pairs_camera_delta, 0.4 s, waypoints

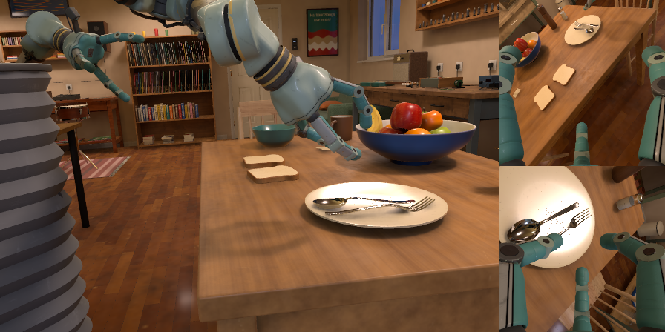R 155 -43 590, 73 56 39, 56 -16 -81, 51, tips 0 -34 146, 29 17 146, -29 17 147. L -294 -220 857, 84 46 -30, -42 20 -88, 142, tips 0 82 147, 71 -41 147, -71 -41 147. Camera 247, -5 -97 -23

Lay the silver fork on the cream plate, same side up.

R: position x=-35 y=-16 z=-17 rotation rx=-3.2 ry=-2.8 rz=-4.2 grip=+4 thumb thumb_x=+0 thumb_y=-1 thumb_z=+0 index index_x=+2 index_y=+1 index_z=+0 middle middle_x=-2 middle_y=+1 middle_z=+0 | L: position x=+0 y=+0 z=+0
